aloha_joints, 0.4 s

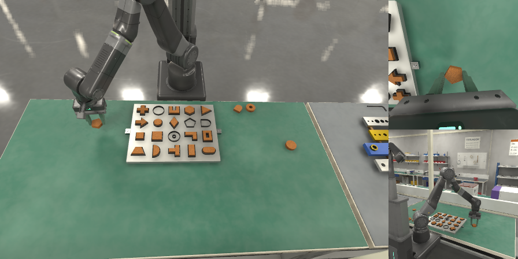R joints 40 38 88 0 53 -46, 389 -366 69, 0 0 -100, 10 -100 0, 42. Torso joints 421. Base. Camera 1004 -47 853, -59 9 -80, 6 100 7
[0.703, 0.671, 1.545, -0.006, 0.923, -0.795, 0.38, 0.421, 0.000, 0.000, 0.000]

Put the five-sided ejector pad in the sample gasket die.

[0.525, 0.545, 1.778, -0.004, 0.816, -0.676, 0.30, 0.422, 0.000, 0.000, 0.000]
